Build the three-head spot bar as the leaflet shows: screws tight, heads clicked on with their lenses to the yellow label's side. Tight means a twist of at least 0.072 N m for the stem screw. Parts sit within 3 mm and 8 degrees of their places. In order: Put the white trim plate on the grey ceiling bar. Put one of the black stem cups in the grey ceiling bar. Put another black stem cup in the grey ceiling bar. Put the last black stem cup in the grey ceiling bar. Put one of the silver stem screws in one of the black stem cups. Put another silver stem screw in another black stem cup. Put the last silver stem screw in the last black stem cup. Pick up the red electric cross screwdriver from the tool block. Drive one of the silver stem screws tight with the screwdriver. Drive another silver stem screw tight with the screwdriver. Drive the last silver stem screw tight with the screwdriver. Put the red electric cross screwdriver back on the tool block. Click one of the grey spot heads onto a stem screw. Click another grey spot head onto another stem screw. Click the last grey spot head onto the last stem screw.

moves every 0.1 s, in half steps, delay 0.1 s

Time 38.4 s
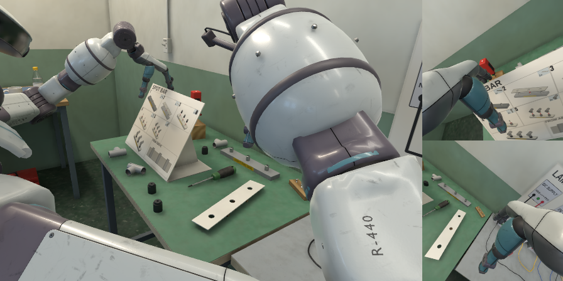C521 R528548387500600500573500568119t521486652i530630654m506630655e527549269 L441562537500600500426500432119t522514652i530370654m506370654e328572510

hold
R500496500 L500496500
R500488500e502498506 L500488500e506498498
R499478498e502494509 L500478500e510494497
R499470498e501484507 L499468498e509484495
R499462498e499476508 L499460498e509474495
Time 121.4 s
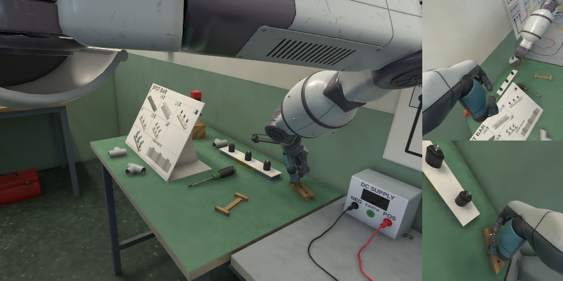C521 R574618459520596479559505581000t524544634i527571635m508554593e568500354 L460510491499600500401499485004t524460633i526424635m508446593e330500486

Rt500503499i500499500
R500502500m500500497
hold
Ri500499500
R500502500m500500499
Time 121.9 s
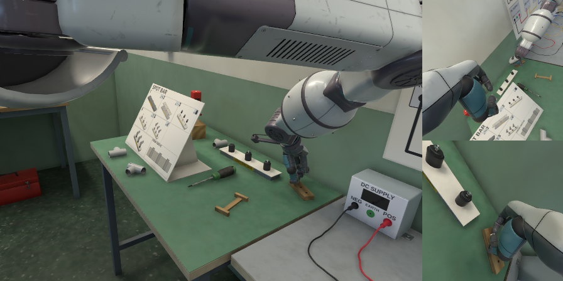C521 R574618459521596479559505581000t524545633i527571635m508554589e568500354 L460510491499600500401499485004t524460633i526424635m508446593e330500486

R500494500
R500486500
R500480500
R500478500500498500500
R495468504500494500500
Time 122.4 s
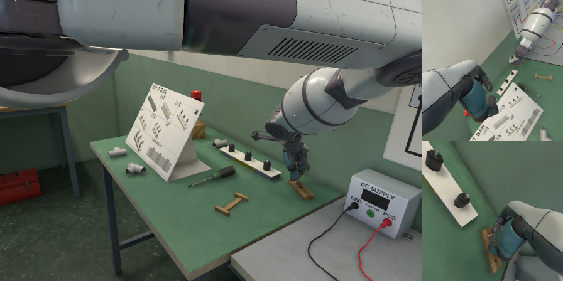C521 R574615459521596479558505581000t524545633i527571635m509555588e568498352 L460510491499600500401499485004t524460633i526424635m508446593e330500486

R486458513500488500500e504472498
R469458533499480498500e498470516
R450464555497472499500e491478534
R439472575499468498500e484486548
R436480584502466499500e480490554
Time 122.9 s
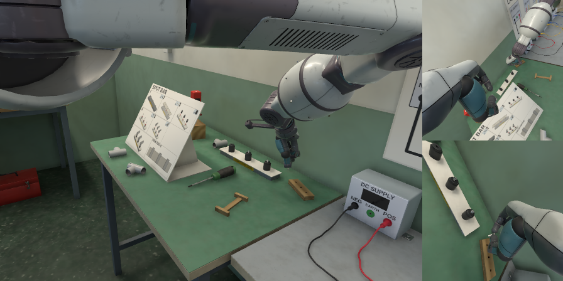C521 R564604470526595484541505591000t524545633i527571635m509555588e567492358 L460510491499600500401499485004t524460633i526424635m508446593e330500487

R441486585503466503500e479494553
R446484587506466504500e481496546
R446482587509464505500e481496546
R440484583509466505500e477496547
R435486581507468506500e474498551
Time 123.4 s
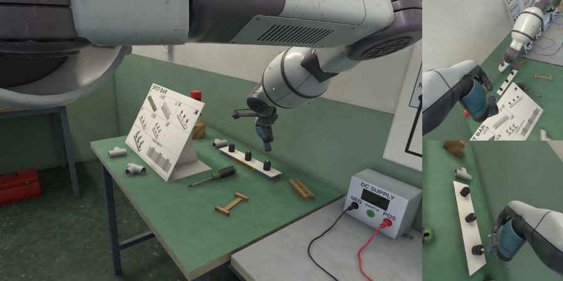C521 R548601493527596496510501600000t524545633i527571635m509555588e561491372 L460510491499600500401499485004t524460633i526424635m508446593e330500486

R427488578506470504500e469498555
R421500569504472500500e466504558
R420502567506474498500e464506557
R424510561504476498500e463512555
R432518554504478498500e463516551
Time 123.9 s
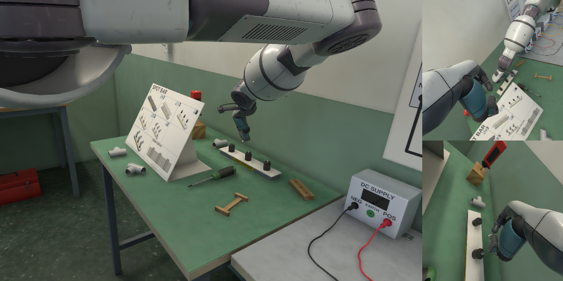C521 R528600512526596507484498599000t524545633i527571635m509555588e551491388 L460510491499600500401499485004t524460633i526424635m508446593e330500487

R455526541504482498500e469518540
R477526527504486500500e478516525
R492518512503492501500e491512510
hold
hold
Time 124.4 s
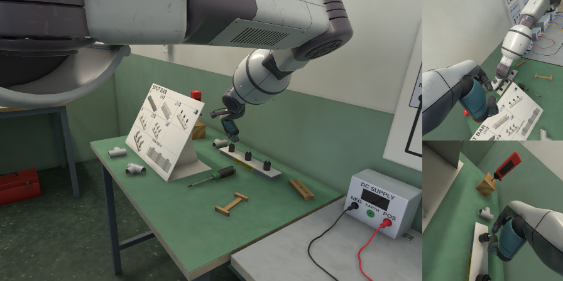C521 R521605519526596511474496596000t524545633i527571635m509555588e546494395 L460510491499600500401499485004t524460633i526424635m508446593e330500487

hold
hold
hold
R500502500
R500502500
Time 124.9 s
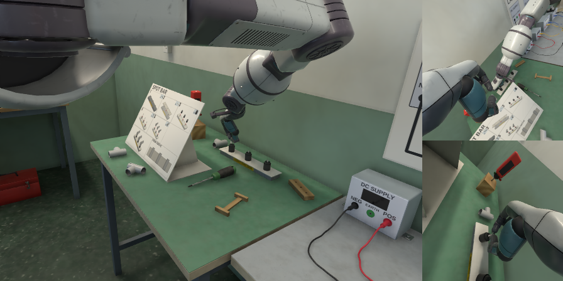C521 R521605519526596511474496596000t524545633i527571635m509555588e546494394 L460510491499600500401499485004t524460633i526424635m508446593e330500486

hold
hold
hold
R502504504499500498500
R505506507498500496500
R505506507498500496500
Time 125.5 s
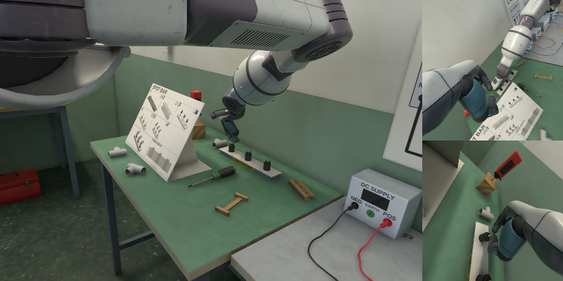C521 R521606519527596511474496596000t524545633i527571635m509555588e545495395 L460510491499600500401499485004t524460633i526424635m508446593e330500487

R504504505
R502504504
R501504502
R500504500
R499504498
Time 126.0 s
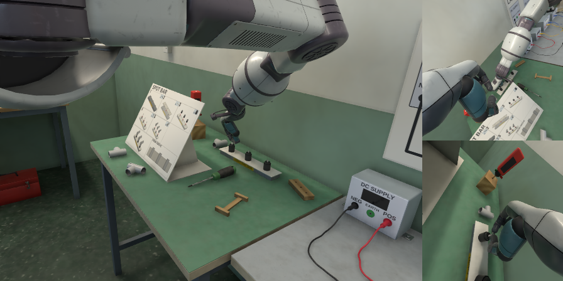C521 R522607520527596510474497596000t524545633i527571635m509555588e544495396 L460510491499600500401499485004t524460633i526424635m508446593e330500487

hold
R500502500
hold
R500500500
hold
hold
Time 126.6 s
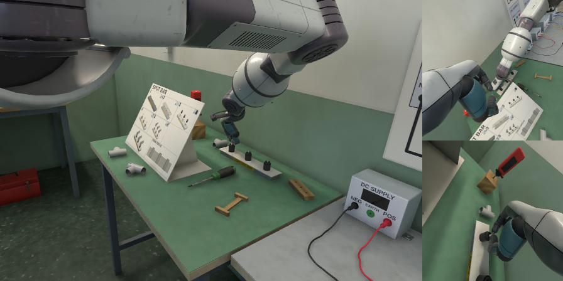C521 R522607520527596511474497596000t524545633i527571635m509555588e545496396 L460510491499600500401499485004t524460633i526424635m508446593e330500487

R500498500
hold
R501498502
hold
hold
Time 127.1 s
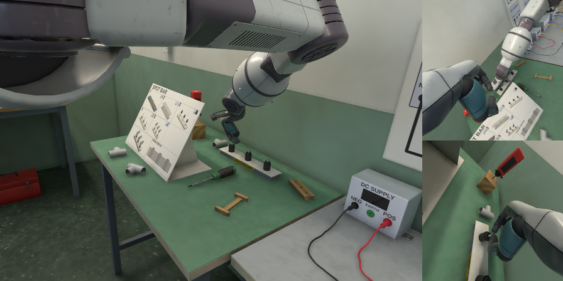C521 R522607520528596511474497596000t524545633i527571635m509555588e545496396 L460510491499600500401499485004t524460633i526424635m508446593e330500487

hold
R500504500
R500510500t501501500
Rt501500500
Rt500499500i500501500
hold
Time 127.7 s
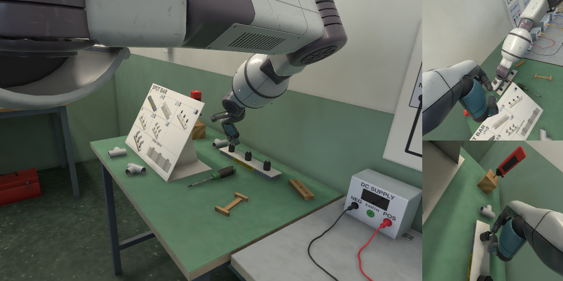C521 R522608520527596511474497596000t524544634i527571635m509555588e544497396 L460510491499600500401499485004t524460633i526424635m508446593e330500487

Rt500499500i500502500
Rt500499500
Rt500497500i500503500
Ri499504500m500500501
Rm500500503
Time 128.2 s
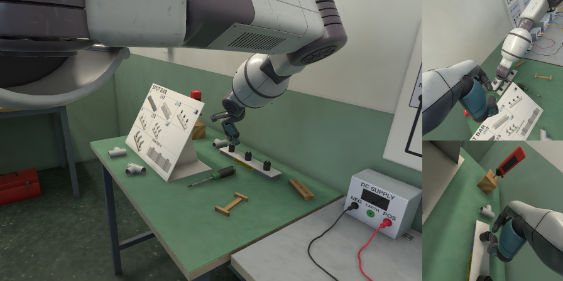C521 R522608520528596511474497596003t524541634i527575636m509555588e544497396 L460510491499600500401499485004t524460633i526424635m508446593e330500487

Rm500500504
hold
Rm500500502
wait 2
Lt500501502i500498503m500500501
Lt501510510i498488512m500501511
Lt501529519i497469519m498484539
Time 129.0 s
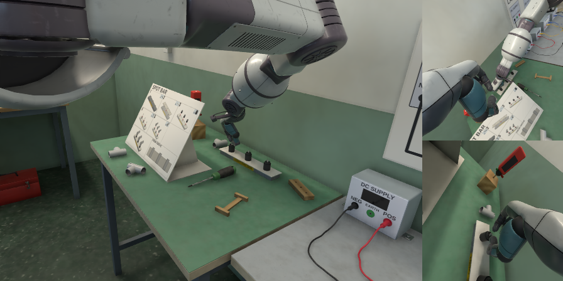C521 R522608520528596511474497596005t524540634i526577636m509554592e544497396 L460510491499600500401499485009t524462636i526420640m508447596e330500487

Lt498544517i501456514m497449556
Lt500542508i504463505m498433547
Lt499525500i506481500m499447521
Lt498510498i504493499m500472502
Lt498504499i502497499m500485499
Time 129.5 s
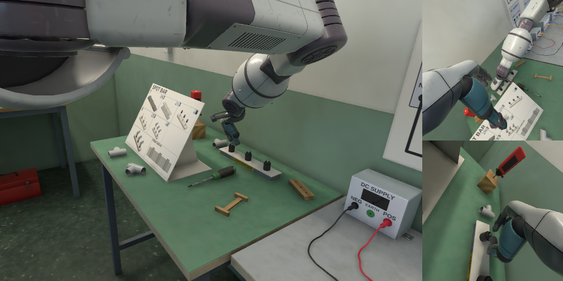C521 R522608520528596511474497596005t524540634i526577636m509554592e544497396 L460510491499600500401499485115t523511652i529372654m506379654e330500487

Lm500491500
hold
hold
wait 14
R501472497499500503500t500499500 L508514527500496500500t500493501i500507501m500503500
R502444490498498505500e512450488 L515530559500492500500t500490501i500510501m500506500
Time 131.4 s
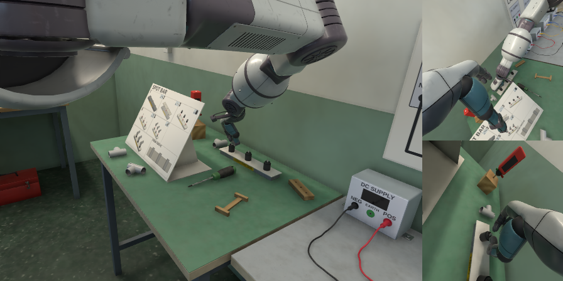C521 R522608520527596510474497596005t524540634i526577636m509554592e545495396 L460510492499600500401499484119t522513652i530370653m506370654e330500487

R504434463497496512500 L519540579500492500500t499488501i500512501m500509500
R501446432495492519500e552462429 L520544587500492500500t499489500i500511500m500510500
R500454410495492524500e562476412 L524548590500492500500t500489500i500511500m500511500
R498460400494492522500e555470411 L526548589502492499500t500489500i500511500m500511500
R492460401495492518500e547464416 L525550592502492499500t500489500i500510500m500511500
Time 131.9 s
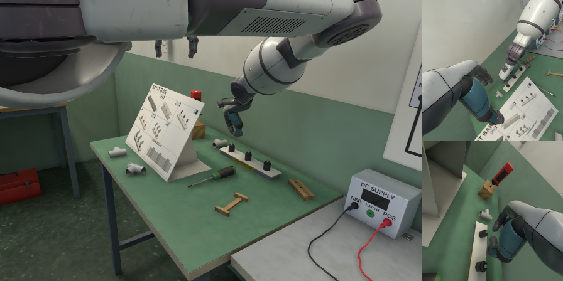C521 R522593505514599509469496595006t524540634i526577636m509554592e557484378 L466522514499600499403499477088t521495653i530389654m506384654e337505488

R484452404493494514500e539462420 L523548593502492499500t500494500i500506500m500511500
R478452405491498510500e534464422 L520552592502492499500t500496500i500506500m500511500
R480448408492500506500e529464422 L522548591504492498500t500496500m500505500
R482448408493500505500e527466421 L525548592504492500500m500504500
R483450407493500505500e522468421 L525548592503494501500t500498500m501500500
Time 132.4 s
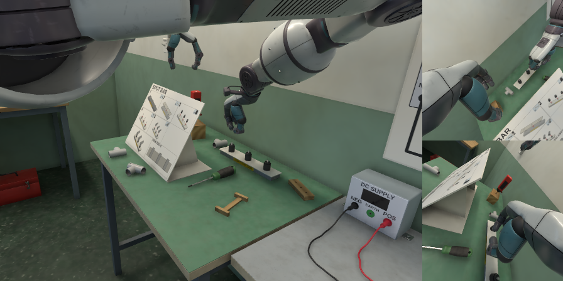C521 R518580480505600505466497594006t524540634i526577636m509554592e566475357 L472535538499600499405499470066t521485653i530400654m506399654e348509489

R487454414493500505500e519474424 L525544594502494499500i500501500m500501500
R490458426494500507500e512476433 L524540594504492498500
R490476443492500508500e509484450 L523548593504492498500t500498500i500502500m500501500
R496480465494500507500e505490467 L523546593504492498500t500499500i500501500
R498494481e504498483 L520554581m500501500
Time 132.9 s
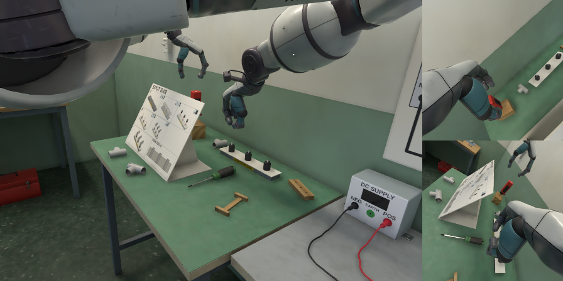C521 R515569460501600501467499594006t524540634i526577636m509554592e570470341 L478547563500600499406499465063t521484653i530401654m506400654e366510490

L516558567503494501500i500499500
L513546545504494500500
L505540522
L501524506504498498500
R497498499 L500506500502498499500
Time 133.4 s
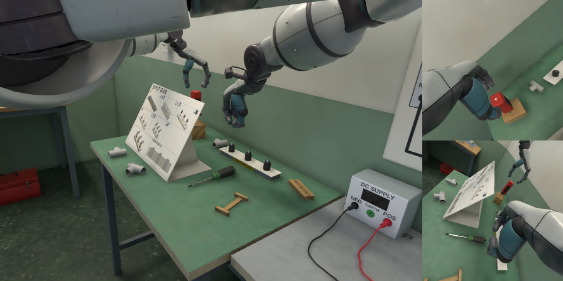C521 R515569459499600500467500594006t524540634i526577636m509554592e570470340 L481560575499600499408499461062t521483653i530401654m506401654e377513488

hold
L500500500
hold
hold
L501516502
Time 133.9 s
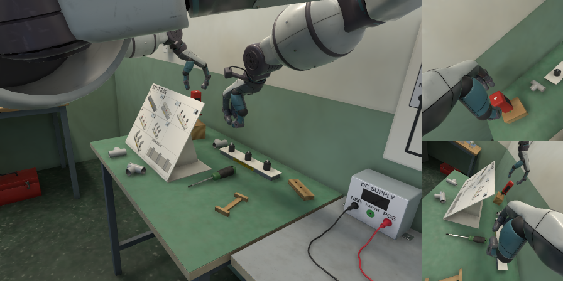C521 R515569459499600500467500594006t524540634i526577636m509554592e570470340 L481560575499600500408499460062t521483653i530401654m506401654e377513488

L501534502
L500544500
L501542502
L501546502e502514495
L500552500
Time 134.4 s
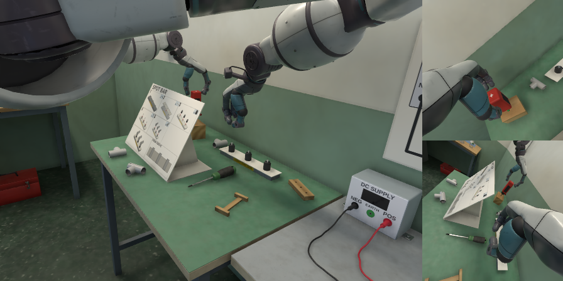C521 R515569459500600500467500594006t524540634i526577636m509554592e570470340 L481570576499600499408499460062t521483653i530401654m506401654e378517487

L500544500
L500536500
L500520500
L500508500
hold
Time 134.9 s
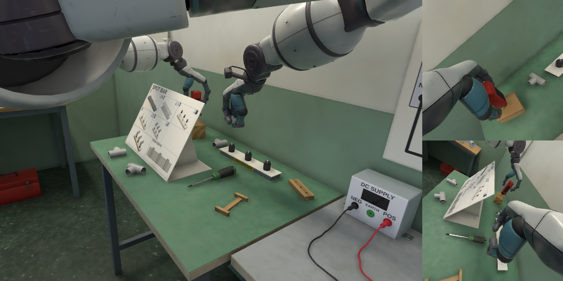C521 R515569459499600500467500594006t524540634i526577636m509554592e570470340 L481579575499600499408499460062t521483653i530401654m506401654e379521486

Lt500498500i500502500m500502500
Lt500495500i500505500m500505500
Lt500492500i500508500m500508500
Lt500490500i500510500m500510500
Lt500489500i500511500m500511500
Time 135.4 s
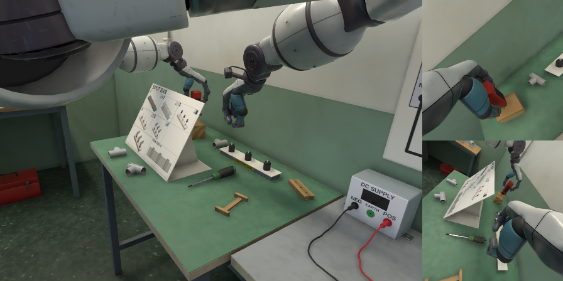C521 R515569459499600500467500594006t524540634i526577636m509554592e570470340 L481579575499600500408499460047t522476653i530409654m506409654e379521486

Lt500491500i500504500m500505500
Lt500502500i500504500m500501500
Lt501492498i500506499m500503499
Lt501481495i500513497m500507498
Lt502471492i500517495m500509497
Lt502474493i500516495
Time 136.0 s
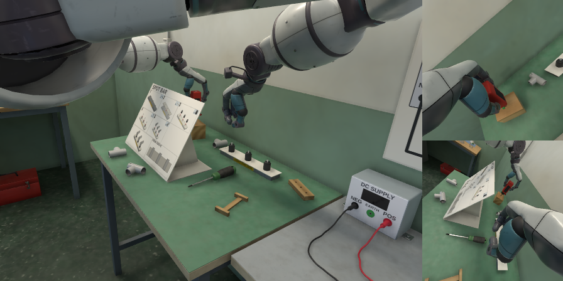C521 R515569459499600500467500594006t524540634i526577636m509554592e570470340 L481579576499600500408499460037t521471653i530415654m506414654e379521486

Lt502474493i500517495m500510497
hold
Lt502475494i500516496
Lt502476494
R502502499500502500500 L500494500t502477494i499515496m501509497
R507506495500508504500 L500466500t502478495i499514497m501508498
R513512490500516509500 L500434500
R525522483501522513500 L501412497t502479495
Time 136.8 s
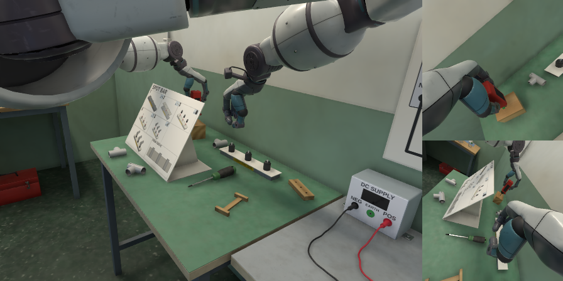C521 R515570459497600500471500596006t524540634i526577636m509554592e571471338 L481575576499600500408499460036t522471653i529415654m506414654e378518487

R535534476504524514500 L501412493i500513496e490460511
R544544470504524514500 L512412482t501481496i500513497m500507498e487460510
R548546470504526514500 L523416464i500512497e488468507
R553548471505526515500 L539440439t501482496e486484504
R556550469503524516500 L549468422e487498501
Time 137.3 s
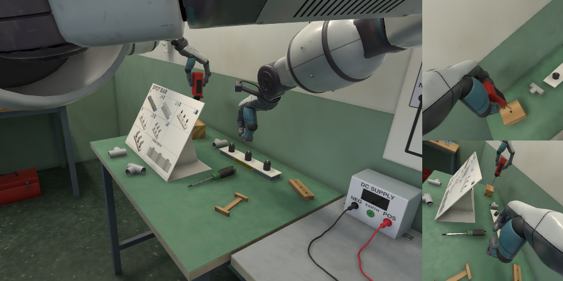C521 R525580452485599504494495600006t524540634i526577636m509554592e574481325 L484552570499600500408500460037t522471653i530415655m506414655e374510489

R558554473501524517500 L557490410e493508499
R561550480499524518500e500544461 L560492408i500511497e499508498
R561550489499524518500 L560498406e505508496
R560548498496524517500 L560504406e511510495
R553540516498524516500 L559498409e517508495
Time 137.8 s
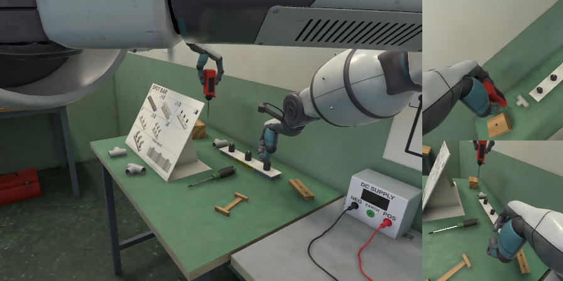C521 R541593447470595508517497599006t524540634i526577636m509554592e574490318 L500550546499600500408499460037t522471653i530415654m506414655e374512489

R547538532500524515500 L559502409e522508495
R543534549501526513500 L558504407e526508495
R538530562501528513500 L558502407e530508494
R531526572504528509500 L559502409e534506492
R526530569506528508500 L556512412497500499500e535510491
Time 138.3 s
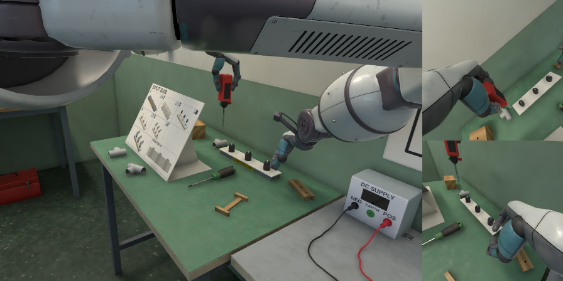C521 R552602460459590516539501592006t524540634i526577636m509554592e573497330 L515551522499600500408500460037t522471653i530415654m506414655e382514487

R517532560505524507500 L550528419e535518489
R514534546506522504500 L541540434e528524488
R509532531505518502500 L526544460e518524490
R504532514503512503500 L510542483
R501516506 L502522495
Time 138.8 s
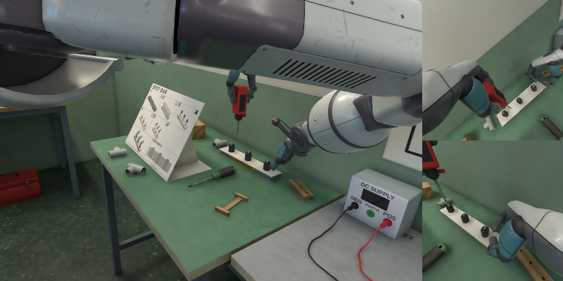C521 R555611473458587527556502583006t524540634i526577636m509554592e571510336 L526561505499600499408499460037t522471653i530415654m506414655e388520485

R499504503502502499500
hold
hold
R499502498
L500500500502500499500
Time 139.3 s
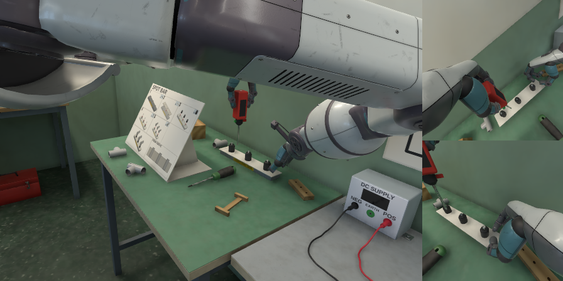C521 R555612473458586528557501582006t524540634i526577636m509554592e571511335 L526562505500600499408499460037t522471653i530415654m506414655e388521485

R498508501 L495498513
R498518501 L487500536503496501500
R498524501 L484500553503492501500
R500518500 L484500553503492501500
R502514499 L487500541503494501500
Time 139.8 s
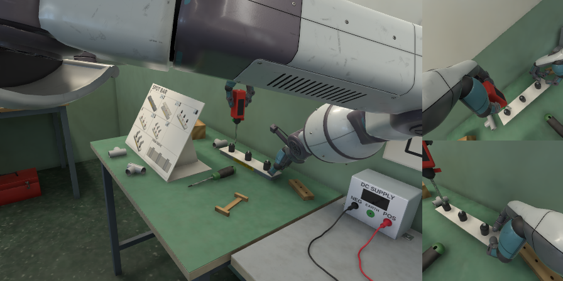C521 R555616473458586528557501582006t524540634i526577636m509554592e570514336 L524563513500600501410500457037t522471653i530415654m506414655e387520485

R501512497 L491502526
R499510498 L496504511
L499504503
L501506502
L501508502
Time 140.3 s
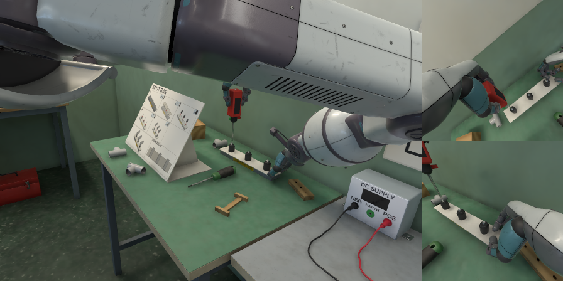C521 R555618473458586529557501582005t525540633i526577635m509554592e570515336 L522564517499600502411500455037t522471653i530415654m506414655e387521485

L500510500
L502510499
L500510500
L501512502
L501514502
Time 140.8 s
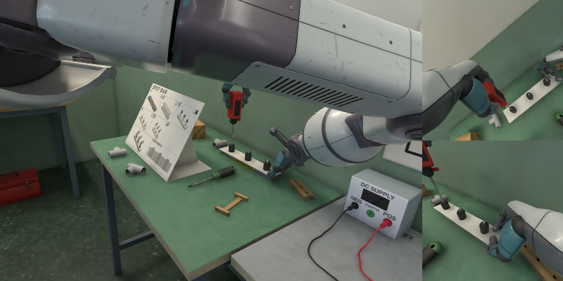C521 R555618473458586529557501582005t525540633i526577635m509554592e570515336 L522566517500600502411500455037t522471653i530415654m506414655e386522485

Lt502481495i499512497
Rt499498502i500501500 Lt502480495i499513497m500508497
Lt502479495
Rt498498502 Lt502478495i500514497
Rt498497502 Lt502477495i500515497
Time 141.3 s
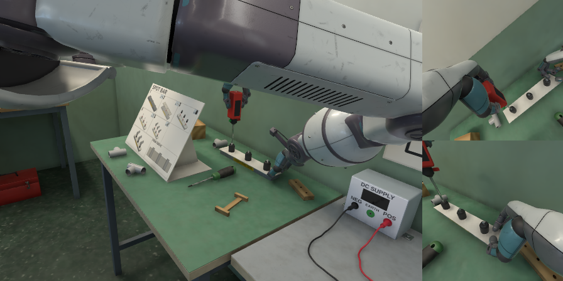C521 R555618473458586528557501582004t525541633i526577635m509554593e570515336 L522566517500600502411500455036t522471653i529415654m506415654e387522485

Lt502476494i500515496
hold
Rt498496502 Lt502477495
hold
Ri500499500
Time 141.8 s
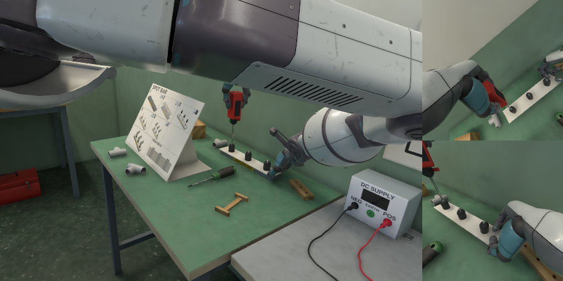C521 R555618473458586528557501582005t525541633i526577635m509554593e570515336 L522566517500600502411500455036t522471653i529415654m506415654e387522485

hold
Lt501478495i500514497
Rt497496502
hold
hold
